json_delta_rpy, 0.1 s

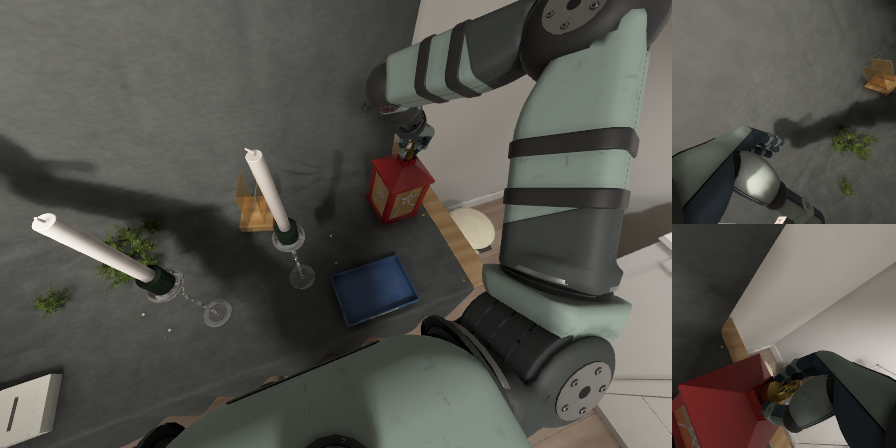R 508 -360 233, -1 0 -100, 30 -95 0, 24, tips 14 21 104, 19 59 106, 5 54 104, -8 36 47. L 419 553 519, 0 0 -100, -98 19 0, 81, tips 13 10 103, 18 -89 104, 3 -90 105, -11 -90 102. Base. Head -20 59. Camera 118 -22 686, 48 -18 -86, -34 -94 0

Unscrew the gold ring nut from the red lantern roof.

{"right": {"grip": 0.31, "thumb": {"thumb_x": -0.1, "thumb_y": -1.6, "thumb_z": -0.2}, "index": {"index_x": -0.5, "index_y": 1.2, "index_z": 0.0}, "middle": {"middle_x": -0.1, "middle_y": 1.5, "middle_z": 0.3}}}
